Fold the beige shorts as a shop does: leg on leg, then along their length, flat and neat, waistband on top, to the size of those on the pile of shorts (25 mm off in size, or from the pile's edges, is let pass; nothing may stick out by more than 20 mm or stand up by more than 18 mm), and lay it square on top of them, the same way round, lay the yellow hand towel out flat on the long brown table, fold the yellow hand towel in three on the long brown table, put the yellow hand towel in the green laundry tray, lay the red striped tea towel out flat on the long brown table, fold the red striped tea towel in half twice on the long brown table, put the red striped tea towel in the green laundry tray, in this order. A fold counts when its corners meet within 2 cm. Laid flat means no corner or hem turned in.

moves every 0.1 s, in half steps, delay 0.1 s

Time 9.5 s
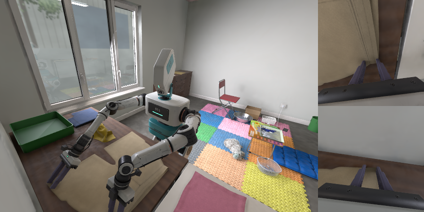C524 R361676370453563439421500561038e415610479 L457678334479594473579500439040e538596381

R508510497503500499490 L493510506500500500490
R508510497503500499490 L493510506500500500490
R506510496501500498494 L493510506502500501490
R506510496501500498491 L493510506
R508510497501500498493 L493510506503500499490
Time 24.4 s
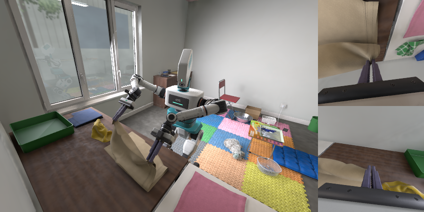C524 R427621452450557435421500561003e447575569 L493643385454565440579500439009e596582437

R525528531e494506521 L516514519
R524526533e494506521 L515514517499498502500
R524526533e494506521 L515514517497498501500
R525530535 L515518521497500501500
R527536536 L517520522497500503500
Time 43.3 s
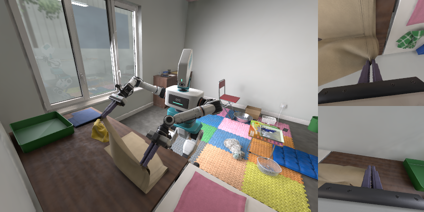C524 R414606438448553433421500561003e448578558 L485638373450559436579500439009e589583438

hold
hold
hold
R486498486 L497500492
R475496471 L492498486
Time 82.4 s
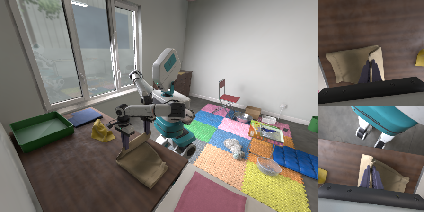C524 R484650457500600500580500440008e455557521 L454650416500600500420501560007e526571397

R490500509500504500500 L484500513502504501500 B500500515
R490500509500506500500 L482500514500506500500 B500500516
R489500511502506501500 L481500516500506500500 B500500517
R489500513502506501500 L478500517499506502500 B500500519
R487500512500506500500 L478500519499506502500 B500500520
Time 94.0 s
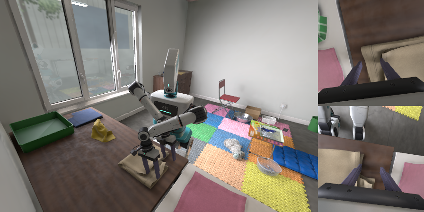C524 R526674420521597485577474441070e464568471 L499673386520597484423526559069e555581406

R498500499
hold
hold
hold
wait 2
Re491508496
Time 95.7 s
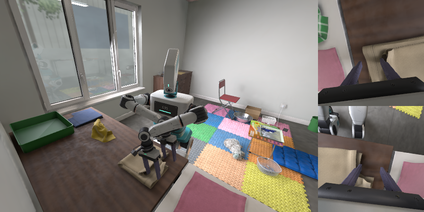C524 R526673419518596480577474442070e448591465 L500672386521597484423526559069e556581406

R496470481476500518500 L505478493
R495470481476500518500 L502476494
R494470483478500519500 L504476495
R478480489484500513500 L492484499
R455492495 L470494506
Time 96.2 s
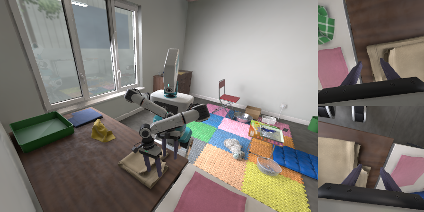C524 R524665414501591459582476448070e457579467 L501665384520597484423526559069e558578407

R439500498 L456500513
R438500500 L456502515
R442500501 L458500514
R442500501 L456500513
R440500500 L456502513
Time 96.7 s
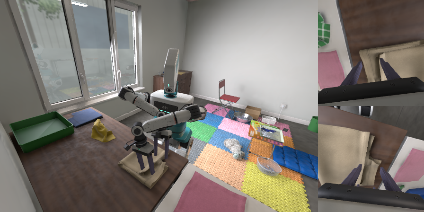C524 R508664414501591458582475448070e445577472 L490665388521597485423526559069e549580409

R440502500 L458500514
R457508501 L469506509
R480516501 L485516505
R495522502 L497522501
R499524504e504504495 L497522501
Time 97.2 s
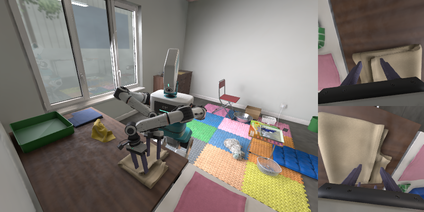C524 R497667414501591458582476448070e435580477 L482668390521597484423526559069e540585413

R499524504 L497522503
R497522501 L497522501
R504516495 L503516497
R515506489 L513506490
R520500486 L518500486
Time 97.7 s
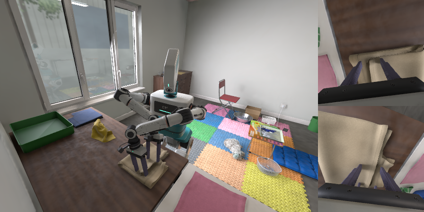C524 R498672414500591458582476448070e436581475 L482672390521597484423526559069e539587412

R521500485 L521500485e517490494
R521500485 L520500486
R521500485 L518498486
R519500484 L519500484
R519500484 L519502484
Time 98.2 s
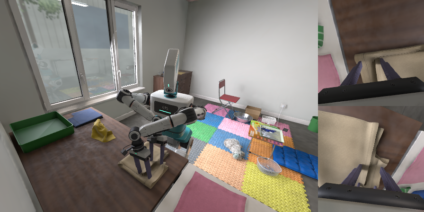C524 R503672410500591458582476448070e441583472 L487672386520597484423526559069e544585410

R521498485 L518500486
R521500485 L520500486
R521500485 L521500485
R521500485 L519500484
R521500485 L518500486
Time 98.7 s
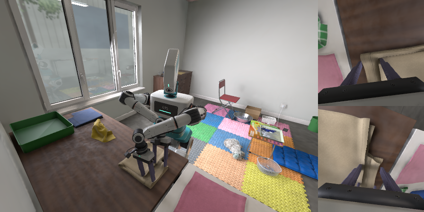C524 R509672405500591458582476448070e447584468 L493672382520597485423526559069e549584408

R519500484 L518500486
R515500489e517498494 L513500488
hold
hold
L499500502
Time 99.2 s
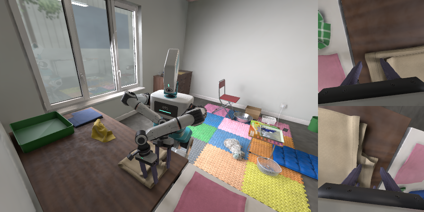C524 R513672403500591458582476448070e451585466 L496672379520597484423526559069e552584406

hold
hold
hold
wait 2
R505476504 L503476499
R512452507 L503452497
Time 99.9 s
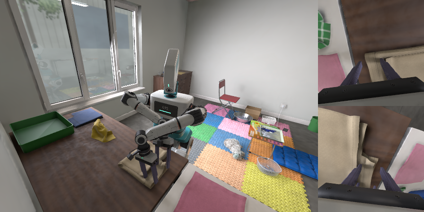C524 R513671403500591458582476448070e451585466 L496672379521597484423526559069e552584406

R515440510 L505442498
R513446509 L506448496
R509468505 L503468497
hold
hold
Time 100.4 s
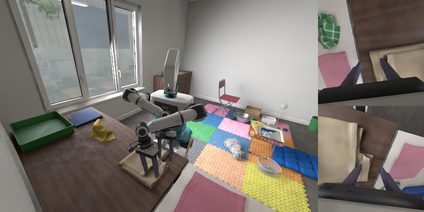C524 R516659405500591458582476448070e452579468 L497660378520597484423526559069e554579408

hold
B500500499
B500500491
B500500476
R497500501 L497500501 B500500460
B500500447
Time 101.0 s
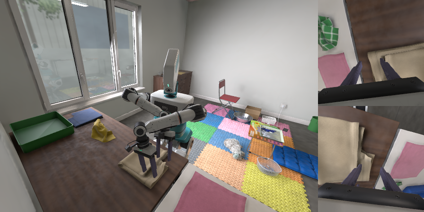C524 R512659405499591458580476445070e451579471 L493660380520597484425526561069e551579407

L497500501 B500500438
B500500434
R497500501 B500500435
L500500500 B500500441
R500500500 B500500451
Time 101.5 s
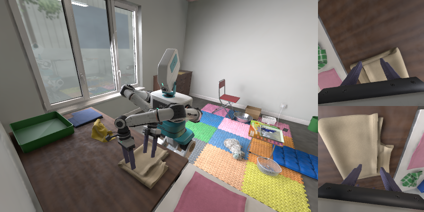C524 R487659414490591459565476428070e443579492 L463660394516597480442526577069e525579407

R503500499 B500500465
B500500481
R503500499 L503500499
L503500497
R501500498
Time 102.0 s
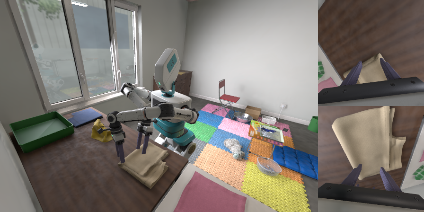C524 R477659420485591461557475421070e441579503 L449660403514597478451526583069e513579409

hold
hold
hold
R503506531508490495497 L502506511502490501497
R506512562517480489495 L503510525503480503495
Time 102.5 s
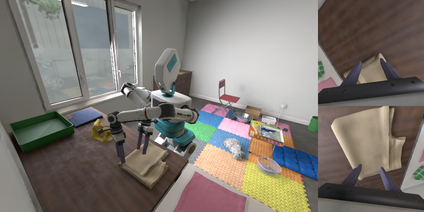C524 R477660420486591462558476422070e441579502 L450660402513597478450526582069e514579408

R505512575518476486500 L501512530505476504500
R507512576520476486500 L501510530505474504500
R506514573520478486496 L504512529505474504500
R506514573520478486495 L504512529505476504495
R508514574520476486500 L504512529505476504500
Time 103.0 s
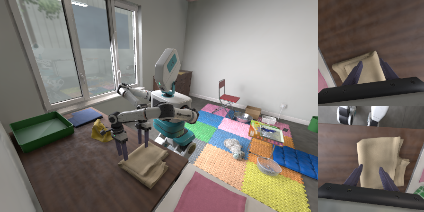C524 R479663441504597477571481432060e430583512 L451663411514598485431520569059e513579409

R507514569520478486500 L503510527503478503500
R503508542514486492500 L502506516502486501500
R501502513 L500502504502496501500
hold
L500500500
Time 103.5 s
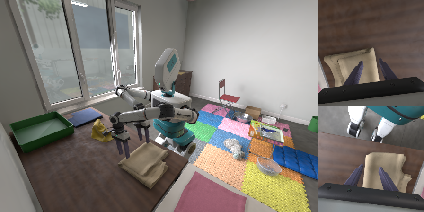C524 R480665452514598489578483440060e424588518 L451665415514599489422517560059e513579408

R500504500500500500497 L500504500500500500497
R499518502 L500518500
R497534501 L500534500500500500497
R497542501500502500497 L500542500500500500497
R497540501500502500497 L500540500
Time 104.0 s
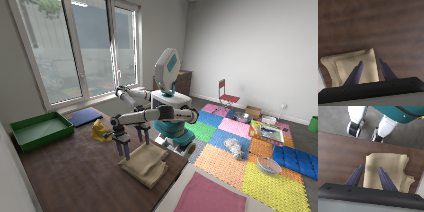C524 R479670453514598489578483440057e424590517 L451670415514599489422517560056e513581408

R498528499 L500528500500500500497
R500518500 L500518500
R500512500 L500512500
R500512500 L500512500
R500512500 L500512500
